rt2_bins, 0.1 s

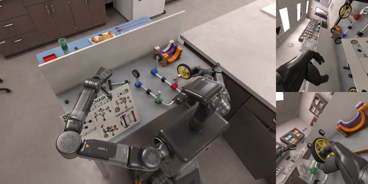R 362 -503 163, -5 100 0, 100 5 1, 11, tips 16 32 125, 24 59 125, 8 57 125, -11 43 56, -22 42 51. L 568 125 341, 56 -10 -82, -25 93 -29, 43, tips 15 -18 124, 24 -75 125, 7 -76 126, -10 -40 66, -21 -39 60. Base. Camera -118 404 1179, 46 -37 -81, -59 -81 3

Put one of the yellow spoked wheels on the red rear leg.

0 128 132 129 128 127 130 255 128 128 128 128 128 128 128 128 128 128 128 128 128 128 128 128 128 128 128 128 128 140 128 128 128 128 128 128 128 128 128 128 128 128 128 128 128 128 128 128
